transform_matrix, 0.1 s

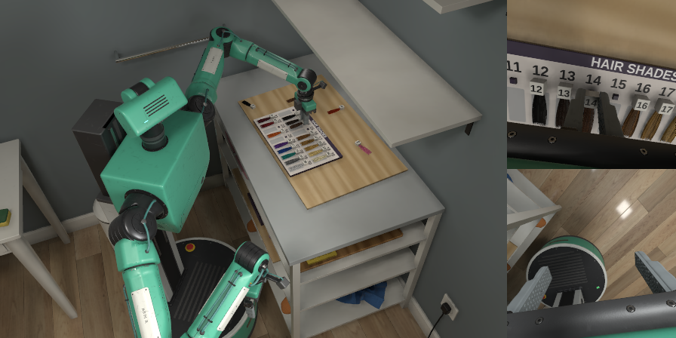R 425 -253 104, 1 -1 -100, -1 -100 1, 110. L 386 610 47, -1 -1 -100, 63 -77 0, 17. Base. Camera 689 -875 1389, -24 64 -73, 96 28 -7
right matrix: 1.000 -0.010 0.008 0.425 -0.010 -1.000 -0.010 -0.253 0.008 0.010 -1.000 0.104; gripper: 0.110
left matrix: 0.775 0.632 -0.012 0.386 0.632 -0.775 -0.007 0.610 -0.014 -0.002 -1.000 0.047; gripper: 0.017
base: 0.000 0.000 0.000

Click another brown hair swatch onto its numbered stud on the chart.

right matrix: 1.000 -0.010 0.008 0.425 -0.010 -1.000 -0.009 -0.254 0.008 0.009 -1.000 0.104
left matrix: 0.775 0.632 -0.012 0.386 0.632 -0.775 -0.007 0.611 -0.013 -0.002 -1.000 0.040; gripper: 0.000
